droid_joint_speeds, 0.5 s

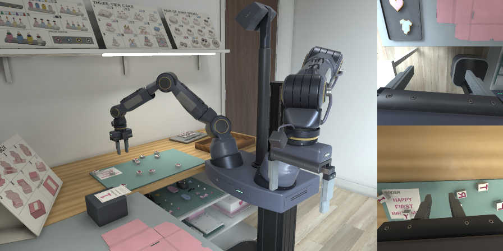R joints 22 36 -31 72 4 62 35, 432 -565 882, 0 0 -100, -99 -14 0, 36. L joints 21 14 -3 76 -18 82 -23, 421 463 1052, 0 0 -100, 0 -100 0, 110. Torso joints 468. Base. Camera 902 755 1339, -55 -80 -23, -82 58 -4

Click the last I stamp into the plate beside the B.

[-0.03, 0.54, 0.18, -0.88, -0.01, 0.39, -0.15, 0.67, 0.00, 0.00, 0.00, 0.00, 0.00, 0.00, 0.00, 0.00, 0.000, 0.000, 0.000, 0.000]
